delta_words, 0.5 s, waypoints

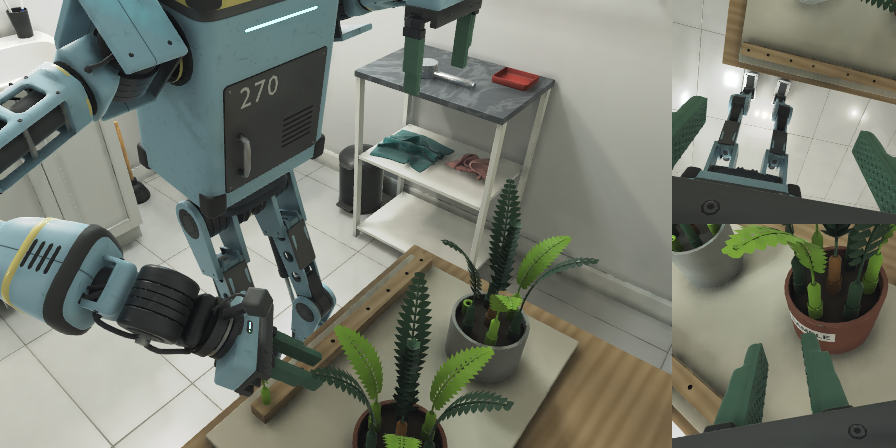R -33 557 410, 78 62 5, 7 -1 -100, 27. L 136 275 685, 0 100 0, -65 0 -76, 110. Base. Camera 730, 0 62 79, 100 0 0

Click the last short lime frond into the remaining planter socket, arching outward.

R left 54 down 28 near 42 tipaway 1 ccw 19 tipright 3 L right 0 B500500500
